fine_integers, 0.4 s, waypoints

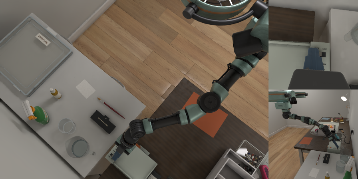R 757 -165 837, 59 -4 -80, -1 -100 4, 0. Camera 732 -59 2060, -22 -20 -96, -65 76 -1
75731,-16527,83679,29442,9,9661,0

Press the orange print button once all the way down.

75750,-17165,83778,29409,0,9669,48
